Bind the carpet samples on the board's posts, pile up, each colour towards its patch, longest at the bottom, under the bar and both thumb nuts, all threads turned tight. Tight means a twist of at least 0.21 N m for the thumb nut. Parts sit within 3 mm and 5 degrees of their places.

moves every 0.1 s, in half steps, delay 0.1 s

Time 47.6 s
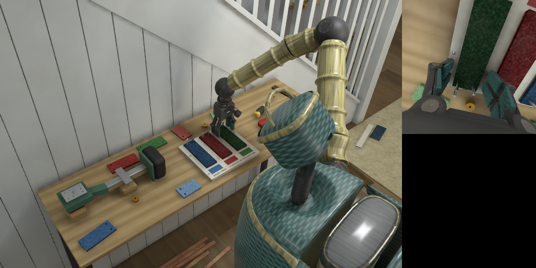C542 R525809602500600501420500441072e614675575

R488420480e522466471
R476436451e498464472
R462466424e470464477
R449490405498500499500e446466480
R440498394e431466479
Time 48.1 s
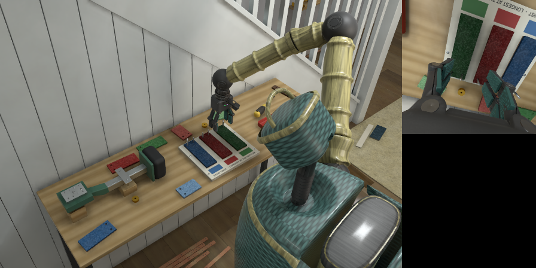C542 R521794592500600501420500441072e616667568

R438500390e423468477
R437500389e418470476
R434500392e415472473
R431500395497502500500e412474471
R429500398497512500500e406474463
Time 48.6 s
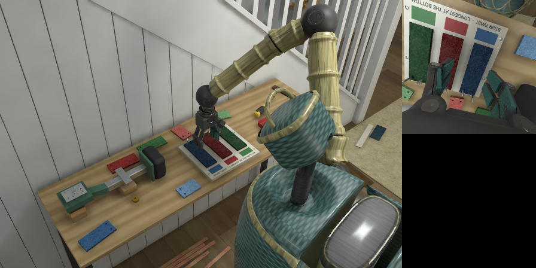C542 R504794563500600501420501441072e594658561

R428500400499522502500e401472453
R425500400499532502500e397472442
R423500401499538502500e395474432
R421500405499542502500e396480428
R418500408499544502500e401484425
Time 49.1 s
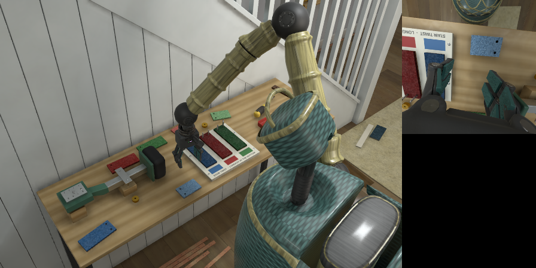C542 R484794536501600501408501460072e566650546

R414500409499544502500e404490422
R414500409500542500500e408494420
R412500412500542500500e412498418
R409500413500542503500e418504418
R406500416500542503500e422508419
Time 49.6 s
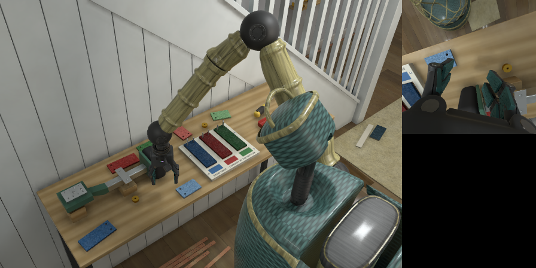C542 R462794512501600500400501499072e540647523

R406498419499544502500e425514418
R402500420499544502500e428518418
R401500422499542502500e431524418
R400502423500542503500e434536445
R398506422500542503500e436552486
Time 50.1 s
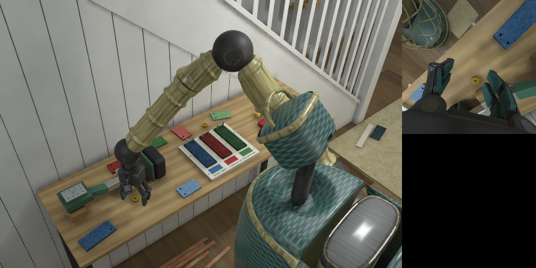C542 R436794490501600500407501538072e519651500

R400524429499542502500e429572513
R405544438499538502500e425586523
R428546455500530503500e441576521
R455536470500520503500e460554513
R479516488500510503500e481528510
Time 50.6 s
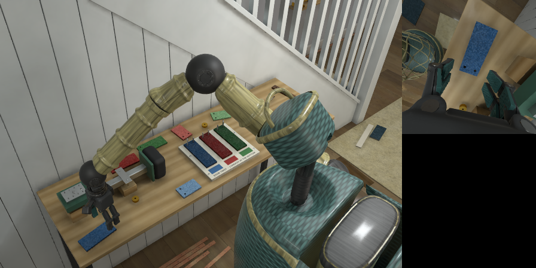C542 R412802472501600500426501568072e501669501

R494504498
hold
hold
R500500500
hold
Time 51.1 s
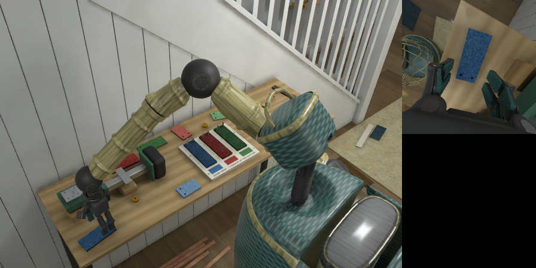C542 R409804470500600500429500571072e499673502

hold
R500500503
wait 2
R501500498
hold
R502506501
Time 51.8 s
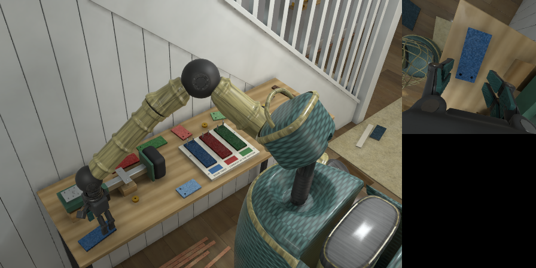C542 R409804470500600500429500571072e499673502

R503514503
R505528504
R502544501e483532520
R501546498e481540531
R500536500e486530520
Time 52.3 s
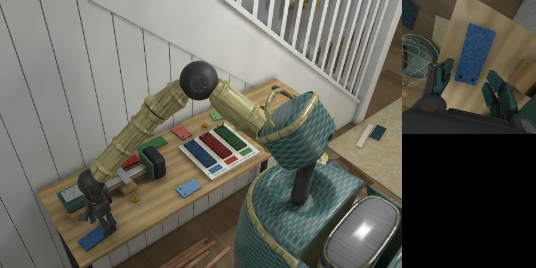C542 R410810471500600500429500571072e497676504

R500520500
hold
hold
hold
R500500500500500500460
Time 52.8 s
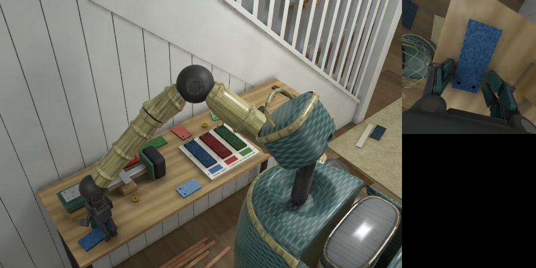C542 R410815471500600500429500571072e495680506

R500500500500500500460
R500500500500500500460
R500500500500500500460
R502498501500500500490
R505486504500498500490
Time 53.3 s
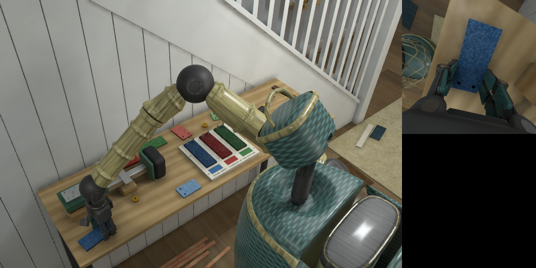C542 R410815471500600500429500571055e495680506

R509470511500494500490
R525444526500488500500
R542424543500480500500e559452555
R558412562498474499500e577448573
R566412574498470499500e588450579
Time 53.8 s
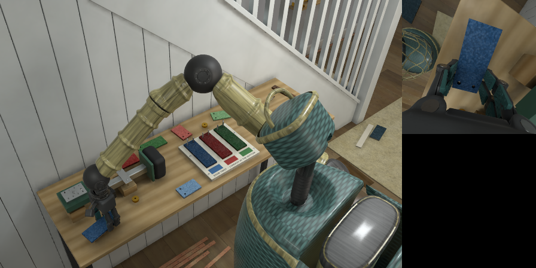C542 R415804476499600500423499564055e503672512

R570414578500468497500e595452580
R572418576501468498500e596460578
R572436576501468498500e593472576
R572458579500468497500e587486573
R571482581500470497500e581498571
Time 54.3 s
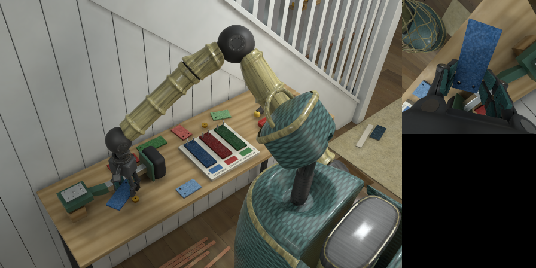C542 R434783496499600500408499540055e528660533

R570496578498470499500e578504571
R572500579500468500500e578508569
R572500579501468498500e581512566
R572500576501470498500e582516561
R570500575501470498500e584518558
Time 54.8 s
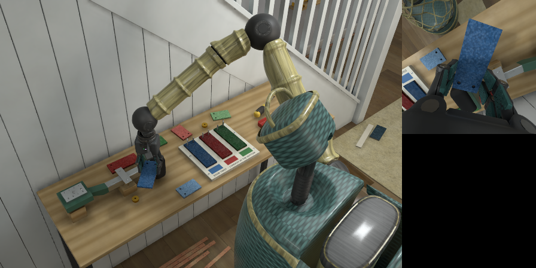C542 R453780518499600500401499511055e551661552

R572498576501470498500e587520555
R572498576498468499500e590522552
R569498576498468499500e591526548
R570500578501470498500e592530543
R569502576501470498500e591532540
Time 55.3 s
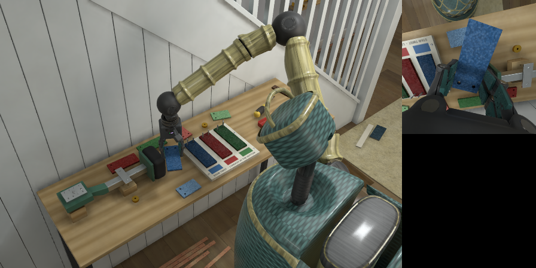C542 R473780539500600499402499482055e576667567

R570504575501470498500e591534538
R570520578501470498500e587540537
R569536576500470500500e581548534
R564552570500470500500e569552532
R556560561501472498500e555550528
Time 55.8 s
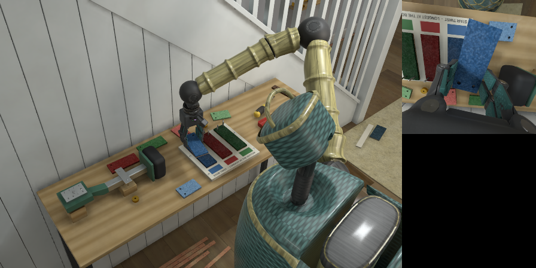C542 R492785560500600499411499455055e600678578

R541548545501480498500
R524530528501488498500
R509512511503494500500
hold
R498498499500500500500
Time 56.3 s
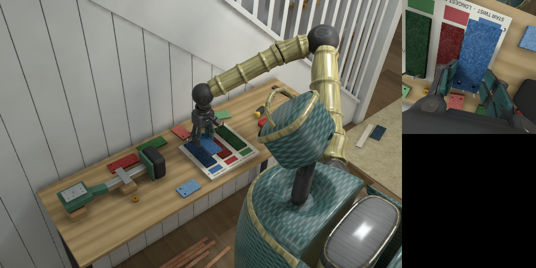C542 R502796571500600500420500441055e610687582

hold
hold
hold
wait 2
R500498497
hold
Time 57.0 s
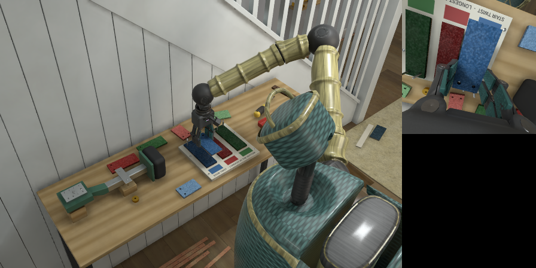C542 R502795570500600500420500441055e610687582

R498498499
hold
hold
R488500505
R474502515
R464502522e469506505
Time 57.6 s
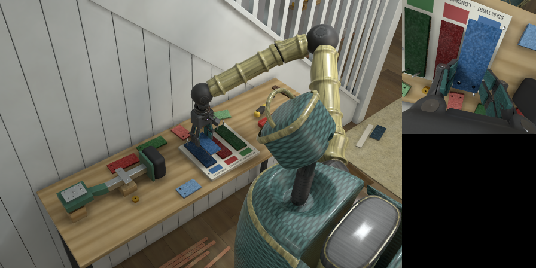C542 R500795571500600500420500441055e609687582

R459504523e466508506
R468506520500502500500e469506505
R476506513
R485506508
R493508502
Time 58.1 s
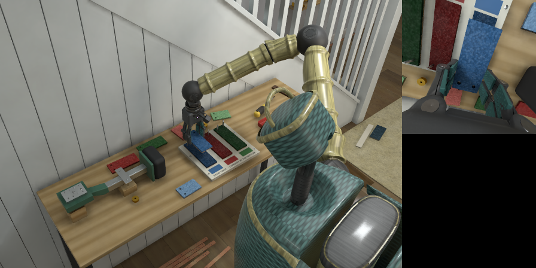C542 R492797577501600500419500441055e600688583

R497510500
R500516500
R500522500
R501526498
R500528497
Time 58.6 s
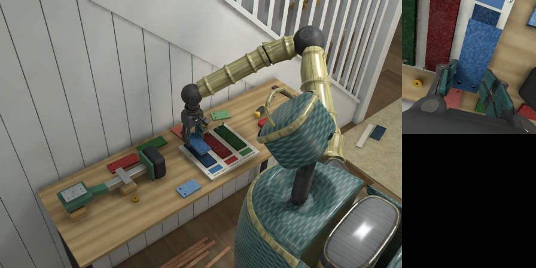C542 R491801577500600500419500441055e598689584

R500530497e494516508
R500530500
R500526500
R498516499
hold
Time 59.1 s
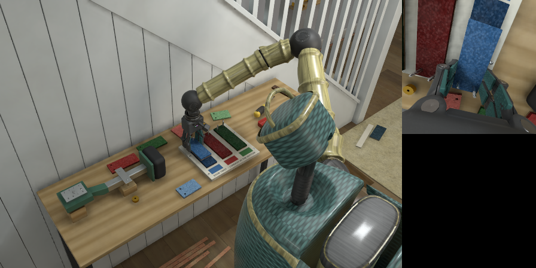C542 R491809577500600500419500441055e595692585

hold
R501500498500500500517
hold
hold
hold
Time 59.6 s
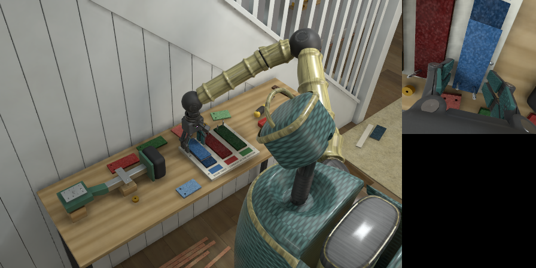C542 R491809577500600500419500441072e595692586

R500496500
R500484500
R494466500500498500500
R479440503500490500500e508486494
R459418505500480500500e495482490
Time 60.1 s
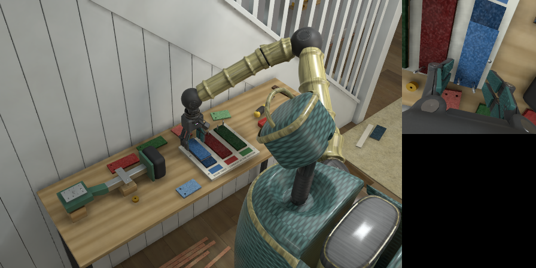C542 R490804577500600500420500440072e596691585

R431408510500466500500e468480489
R404410511500454500500e437484488
R390422507500448500500e418492489
R388436500500446500500e411498488
R390462491500446500500e405510488
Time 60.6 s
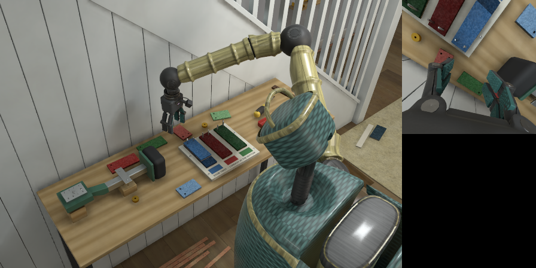C542 R468781579500600500448500415072e585687582

R391484484502448501500e403520488
R393502475502448501500
R397510470500448500500
R400528460499446502500e404538484
R402550452500446503500e404550484
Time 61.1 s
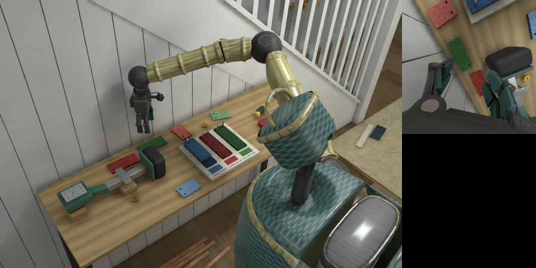C542 R440779573501600500495500400072e558691578

R406570444500448503500e403554478
R408578435500448503500e404558474
R415578431502448501500e410560471
R425574434502452501500e421554470
R448558451500464503500e443542478
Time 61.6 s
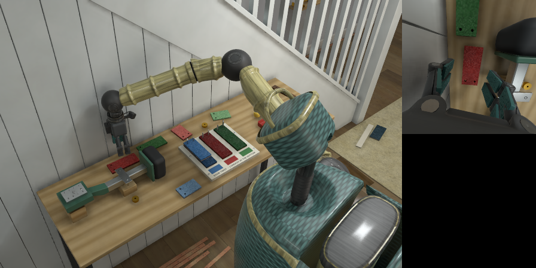C542 R415797557501600500543499410072e532706571

R470538467500476503500e466528487
R487518484
hold
R500500500
R502500501500500500500
hold
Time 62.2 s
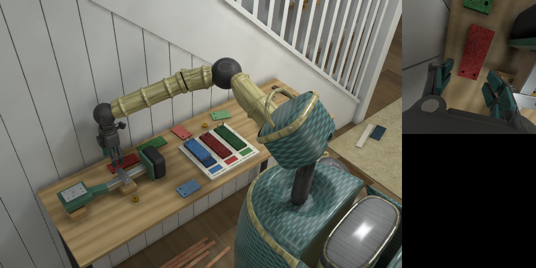C542 R409804551500600500556500417072e523713567

R501502498
R506510500
R510520501
R507536501
R503548500
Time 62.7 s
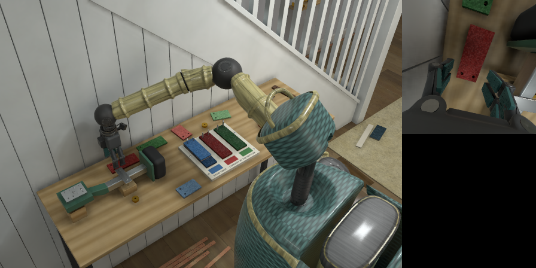C542 R410806551500600500556500417072e523713568

R500544497e496526505
R500528497
R501512498
hold
hold
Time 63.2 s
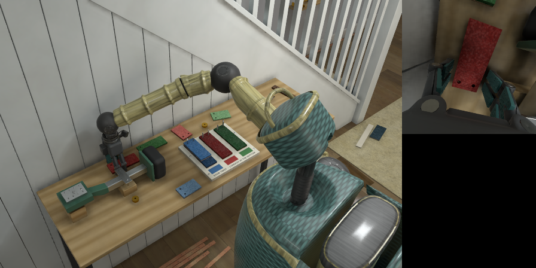C542 R410815551500600500556500417072e522718569

hold
hold
R500500500
hold
R502500501
hold
R500500500
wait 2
R500500500500500500460
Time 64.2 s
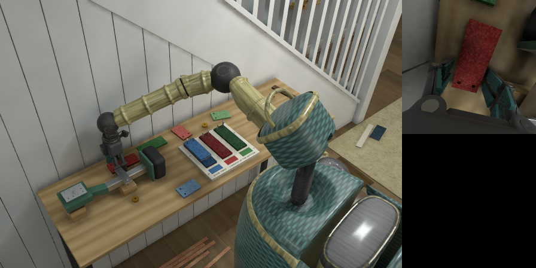C542 R410815551500600500556500417072e522718569

R500500500500500500460
R500500500500500500460
R500498500500500500460
R500498500500500500490
R500500500500500500490
R501492498500500500490
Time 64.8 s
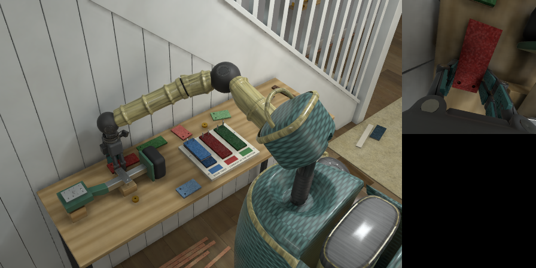C542 R410815552500600500556500417055e522718569

R501478498
R506452505
R520430517e531464510
R541412532e554456522
R565408547e574450531
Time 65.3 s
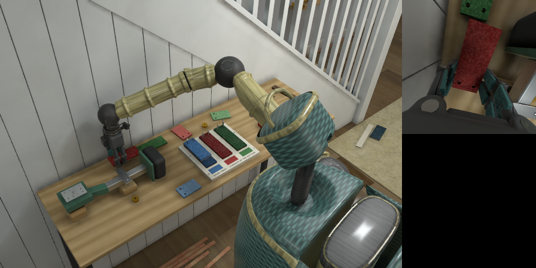C542 R413804554500600500556500417055e526713570

R580408557e591448535
R589410559e601452535
R594422556500504497500e604458532
R598444551500508497500e602468528
R599468547500522497500e599476526
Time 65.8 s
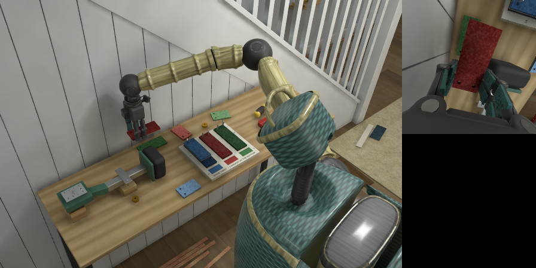C542 R436781569499600500554500416055e551700579

R600486543498540499500e598480523
R602498537500552500500e598480517
R603502530501560498500e596482513
R604500525500564497500e597484509
R605498521500564497500e600484506
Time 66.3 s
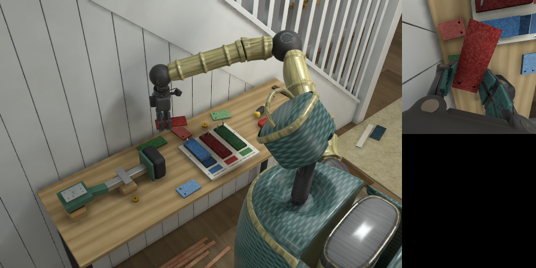C542 R464778579499600500514501401055e578694584

R606504517500564497500e602488503
R607510512500564500500e602492500
R610528506498566499500e601502499
R612548500500566497500e597514500
R609564495500564497500e591524501
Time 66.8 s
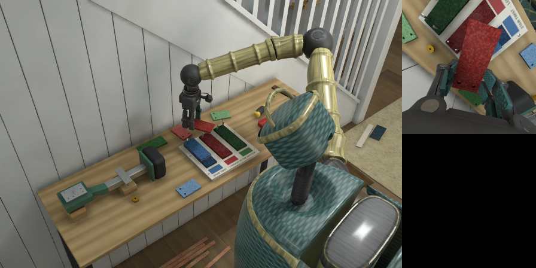C542 R493783582499600500455500411055e606692585

R601570491498560499500e584528500
R581560490500550500500e568528500
R555542491501536498500
R529522493500520497500
hold
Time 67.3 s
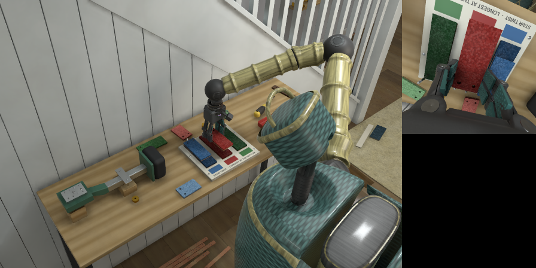C542 R515798580500600500421500439055e626698585

R501500498500502500500
hold
hold
R487500515
R476502532
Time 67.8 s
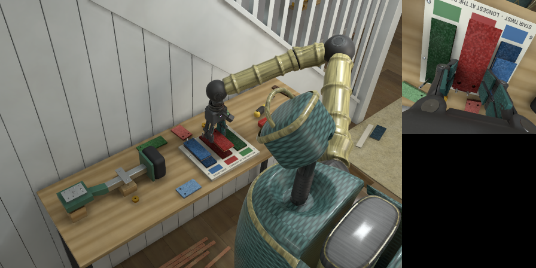C542 R515798581500600500419500441055e628699585

R469504540
R471506538e472506508
R481508526
R491510514
R497512503
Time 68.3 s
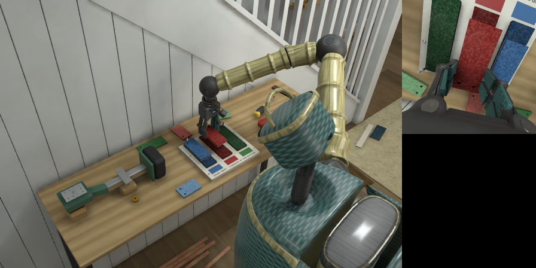C542 R509800589500600500419500441055e621699587

R500516500
R498522499
R498526499
R500528500
R501526498
